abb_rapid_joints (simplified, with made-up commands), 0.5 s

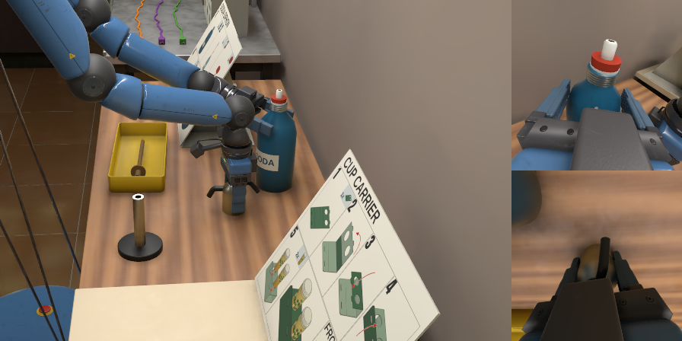R joints 1 20 58 0 -78 0, 545 -220 25, 0 0 -100, -2 -100 0, 54. L joints -22 29 36 118 -29 -126, 673 -127 170, 66 -73 -17, -74 -67 0, 89. Torso joints 792. Base. Camera 154 -1592 894, 27 83 -48, 96 -28 4
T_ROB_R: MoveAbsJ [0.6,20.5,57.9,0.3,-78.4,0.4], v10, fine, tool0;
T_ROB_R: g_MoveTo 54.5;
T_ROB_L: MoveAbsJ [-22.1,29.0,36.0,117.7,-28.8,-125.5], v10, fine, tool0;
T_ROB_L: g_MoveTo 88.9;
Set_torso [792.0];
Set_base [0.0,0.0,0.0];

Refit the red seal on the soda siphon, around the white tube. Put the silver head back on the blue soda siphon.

T_ROB_R: MoveAbsJ [0.5,17.9,78.1,0.2,-96.0,0.6], v200, fine, tool0;
T_ROB_R: g_MoveTo 46.2;
T_ROB_L: MoveAbsJ [-22.1,28.8,36.1,117.6,-28.7,-125.5], v10, fine, tool0;
T_ROB_L: g_MoveTo 78.5;
Set_base [-0.1,0.1,0.0];
